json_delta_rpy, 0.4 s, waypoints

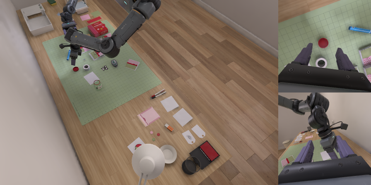R 449 -131 253, 17 99 0, 99 -17 0, 66. L 512 -38 109, 30 -18 -94, -51 -86 0, 68. Base. Camera 592 998 1066, -30 -46 -84, -84 54 1

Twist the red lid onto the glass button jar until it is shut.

{"right": {"position": {"x": -0.1, "y": 0.0, "z": -35.6}}, "left": {"position": {"x": 1.9, "y": -0.8, "z": -40.3}, "rotation": {"roll": 0.2, "pitch": -0.1, "yaw": 0.0}}}
